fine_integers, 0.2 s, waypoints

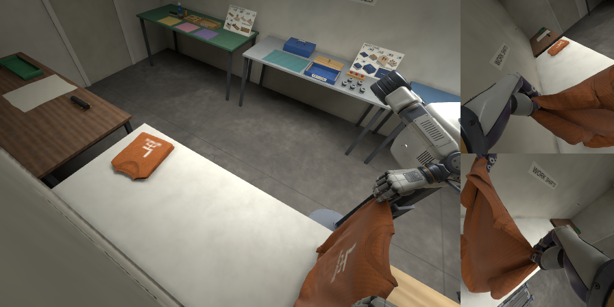R 442 191 564, 22 0 -98, 98 -4 22, 0, tips 17 42 124, 22 53 126, 4 47 125, -12 47 122, -28 49 110. L 679 474 561, 17 -13 -98, -77 60 -21, 0, tips 12 -44 123, 21 -50 126, 2 -51 127, -12 -46 121, -27 -49 109. Base. Camera 1044 451 1183, -13 -62 -77, -99 12 7
44214,19074,56434,21435,20695,2371,0,1728,4151,12413,2228,5298,12646,388,4683,12541,-1239,4730,12200,-2802,4872,10956,67890,47385,56149,-13279,27289,-2960,0,1154,-4373,12338,2137,-5023,12564,173,-5067,12717,-1212,-4649,12149,-2722,-4932,10927,0,0,0

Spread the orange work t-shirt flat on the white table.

46389,17291,53330,21091,20862,2459,0,2080,7909,10188,1878,2778,11371,485,3663,11903,-1239,4779,12198,-2753,4913,10953,70072,45509,53043,-13389,27220,-2885,0,2030,-7971,10166,1841,-2676,11360,504,-3693,11894,-1212,-4651,12152,-2726,-5006,10925,-33,31,-6
